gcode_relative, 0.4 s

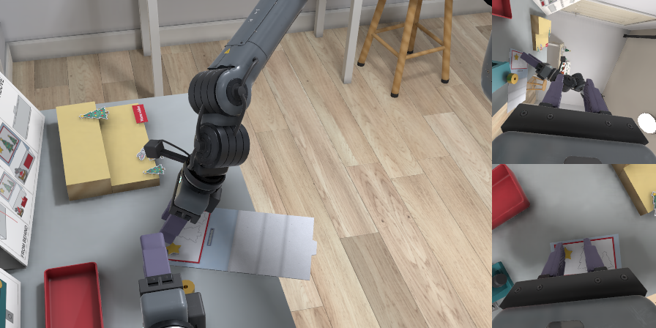R 466 -330 39, 42 -13 -90, -31 -95 0, 37. L 512 -80 241, -1 -100 0, 0 0 100, 41. Camera 550 529 911, -19 -74 -65, -97 23 2

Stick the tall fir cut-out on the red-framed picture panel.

T1 G91 G1 X14.7 Y-57.1 Z41.5 A0.2 B-0.1 C2.9 S57.4
T2 G91 G1 X0.0 Y-0.1 Z0.0
